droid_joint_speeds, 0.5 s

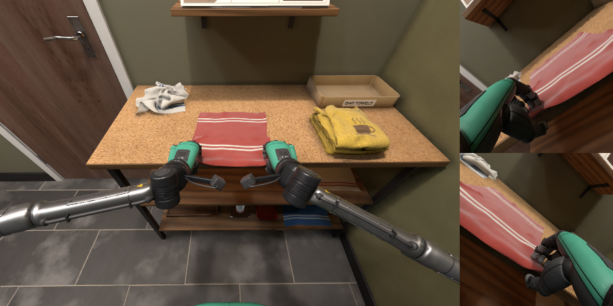R joints 34 44 -53 120 -9 -64 66, 534 -118 807, 42 1 -91, 91 4 42, 29, tips 16 24 124, 21 68 125, 4 68 126, -12 65 122, -28 69 109. L joints 61 49 -83 119 -6 -67 86, 534 103 805, 42 -2 -91, -90 5 -42, 32, tips 15 -24 124, 21 -70 126, 4 -73 126, -12 -66 122, -28 -71 110. Torso joints 210. Base. Head 0 38. Camera 157 0 1257, 68 0 -74, 0 -100 0

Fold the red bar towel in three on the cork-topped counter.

[-0.02, 0.02, 0.01, 0.06, 0.00, -0.03, 0.00, 0.85, 0.000, 0.010, 0.000, 0.000, -0.012, 0.000, 0.000, -0.016, -0.001, 0.000, -0.019, 0.000, 0.000, -0.018, 0.000, 0.03, 0.02, -0.04, 0.05, 0.00, -0.04, 0.02, 0.84, 0.000, -0.011, 0.000, 0.000, 0.018, -0.001, 0.000, 0.015, -0.001, 0.000, 0.017, 0.000, 0.000, 0.017, 0.000, 0.000, 0.000, 0.000, 0.000, 0.00, 0.00]
